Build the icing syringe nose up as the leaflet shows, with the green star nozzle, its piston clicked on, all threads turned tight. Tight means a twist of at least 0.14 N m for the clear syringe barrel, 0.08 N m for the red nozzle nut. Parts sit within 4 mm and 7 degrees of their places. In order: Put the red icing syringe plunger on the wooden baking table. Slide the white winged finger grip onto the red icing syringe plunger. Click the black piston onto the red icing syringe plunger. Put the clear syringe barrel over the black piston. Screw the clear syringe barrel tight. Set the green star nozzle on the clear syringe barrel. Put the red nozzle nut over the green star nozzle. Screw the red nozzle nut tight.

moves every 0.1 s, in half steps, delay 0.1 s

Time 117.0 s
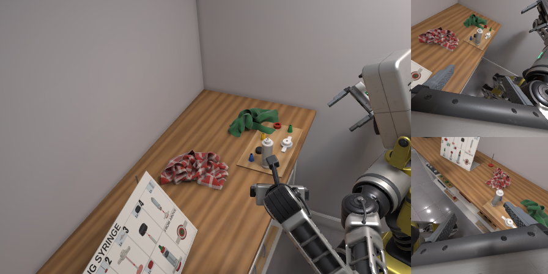C538 R604686505420556480458469585110e676707559 L536677416511562577599499487110e572688337

hold
R500496500 L500496500
R500484500e500484500 L500484500e500484500
R500470500e502470499 L500470500e502468499
R500458500e502458499 L500458500e502456499
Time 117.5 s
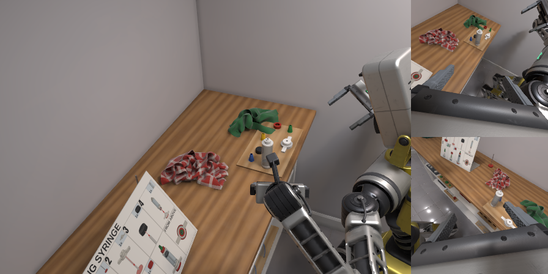C538 R604682505420556480458469585110e675703559 L536673416511562577599499487110e572684337

R500450500e498450501 L500450500e498452501
R500448500e496448500 L500448500e495454503
R500452500e496452500 L500452500e495458503
R500464500e500464500 L500464500e500464500
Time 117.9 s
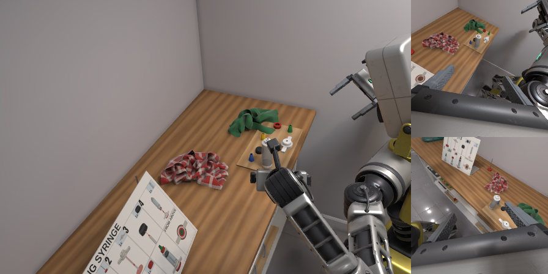C538 R604670505420556480458469585110e675692559 L536661416511563577599499487110e571674337

R500464500e500464500 L500464500e500464500
R500462500e500464500 L500462500e500464500
R500462500e500464500 L500462500e500462500
R500462500e500462500 L500462500e500460500
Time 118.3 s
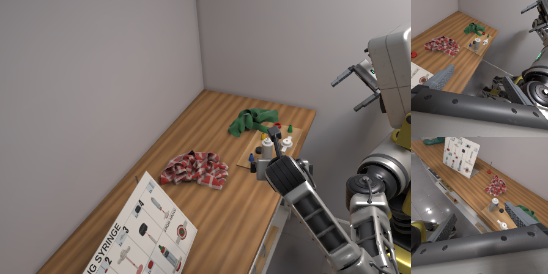C538 R604662505420556480458469585110e675684559 L536653416511562577599499487110e571666337

R500462500e500462500 L500462500e502462499
R500472500e506470499 L500472500e505464497
R500486500e508484498 L500486500e508478498
hold
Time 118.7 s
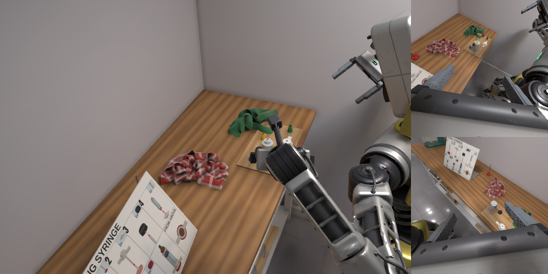C538 R604657505420556480458469585110e676678559 L536648416511562577599499487110e572659337

hold
hold
hold
hold
B500500503
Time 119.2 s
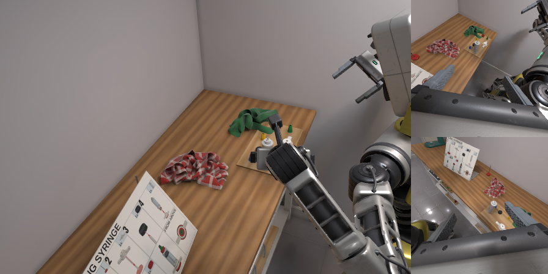C538 R604657505420556480458469585110e676678559 L536648416511562577599499487110e572659337

B500500511
B500500522
B500500532
R499500498 L499500498 B500500541
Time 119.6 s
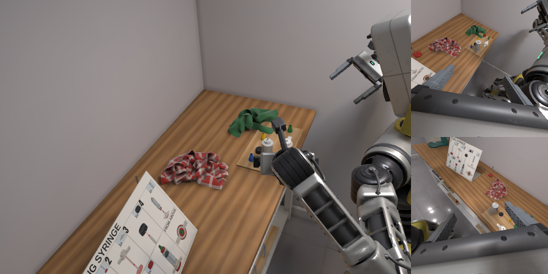C538 R600657503421556476453469583110e668678561 L538648410507562578600499493110e578659333

B500500550
B500500558
L501500497 B500500564
B500500569
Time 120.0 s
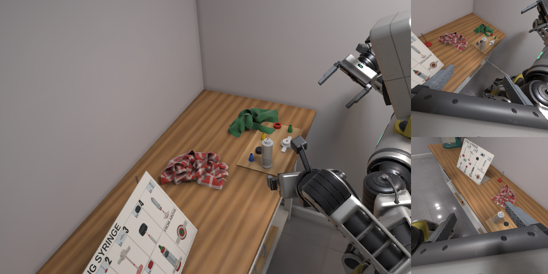C538 R589657495426556462439469573110e646678564 L544648392493562578599499510110e598659324

B500500574
B500500577
R499498498 B500500578
B500500578
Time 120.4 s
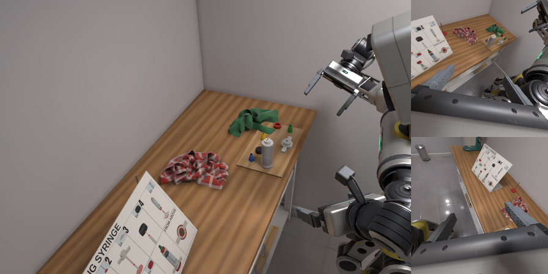C538 R577657481437556446424469557110e617677562 L557648371475562574594499533110e625659317

R500500500 B500500577
B500500575
B500500571
B500500565
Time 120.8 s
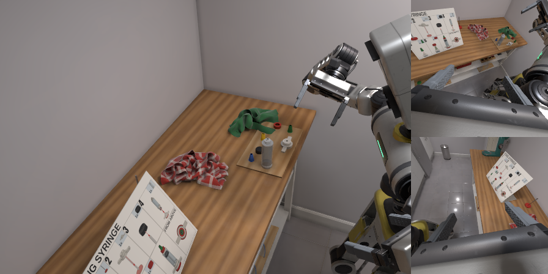C538 R569657466451556433413469538110e589677553 L575648354459562566584499554110e653659317

B500500559
B500500552
B500500544
L498500501 B500500534
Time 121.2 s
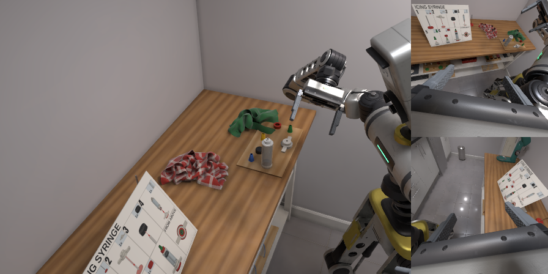C538 R565657453464556426407469522110e571677543 L591648344448562558574499568110e673659320

R499500503 B500500524
B500500514
L499500503 B502500505
B512500501
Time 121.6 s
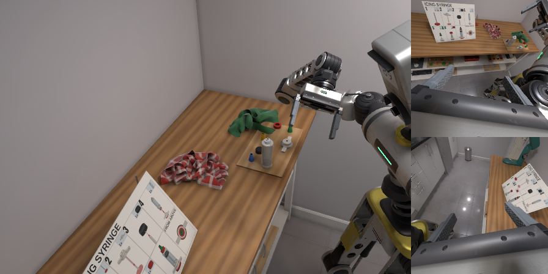C538 R564657450466556424407469519110e565678540 L594648342446562556571499570110e678659322

B527500500
B542500500
R493502499 B550500500
B549500501
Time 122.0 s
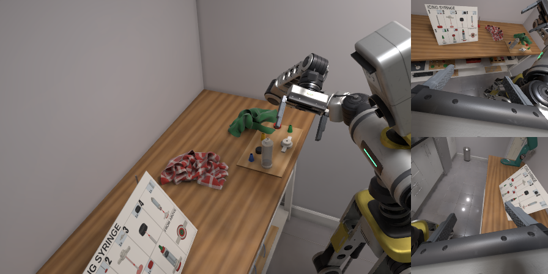C538 R548657449466556425407469519110e549678538 L577648340446562556571499570110e662659320

B541500501
L504498500 B528500501
B512500500
B501500495
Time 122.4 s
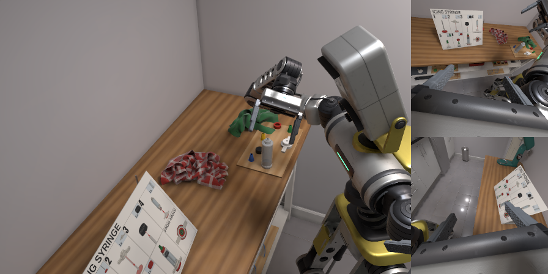C538 R534658447467556424407470519110e536678537 L563648339446563556571498570110e649659319

B497500486
B498500476
B500500466
L496500500 B501500457
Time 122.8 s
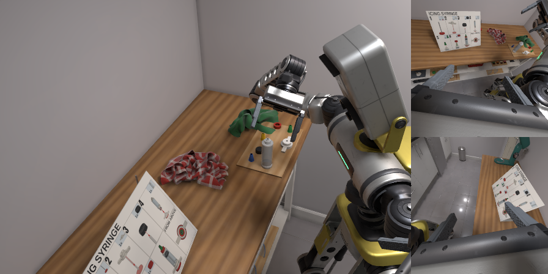C538 R537657452461556427408469525110e544678542 L559648342450562560576499565110e642659317

R501500502 L498500501 B501500449
B500500442
B500500435
B500500430
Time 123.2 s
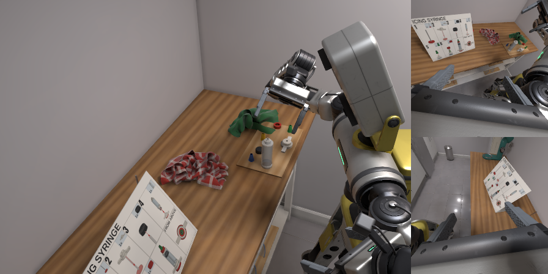C538 R541657465449556435414469541110e564678552 L543648353461562568586499551110e621659313

L498500501 B500500426
B500500423
B500500421
B500500421
